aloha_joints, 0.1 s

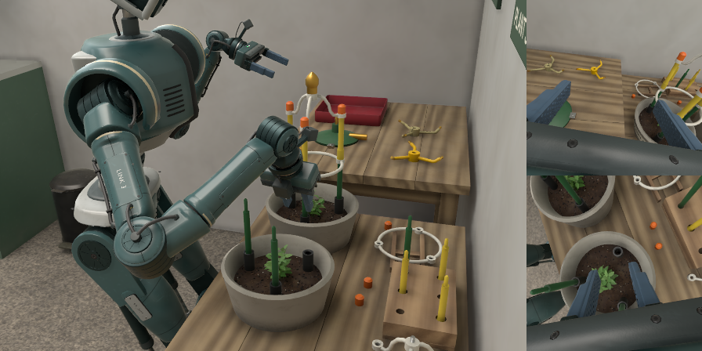R joints 33 49 -25 120 -102 92 -21, 414 -189 267, 15 45 -88, 94 -35 -3, 39. L joints -18 30 70 143 -93 83 -18, 320 401 416, 91 -23 -35, -28 -96 -9, 110. Torso joints 409. Base. Camera 472 -1146 776, -12 90 -42, 99 12 -4
[-0.314, 0.524, 1.218, 2.488, -1.628, 1.442, -0.314, 1.00, 0.570, 0.863, -0.441, 2.095, -1.774, 1.605, -0.370, 0.35, 0.409, 0.000, 0.000, 0.000]

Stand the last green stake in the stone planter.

[-0.315, 0.523, 1.218, 2.487, -1.627, 1.441, -0.315, 1.00, 0.736, 0.733, -0.541, 1.940, -1.903, 1.645, -0.233, 0.35, 0.409, 0.000, 0.000, 0.000]
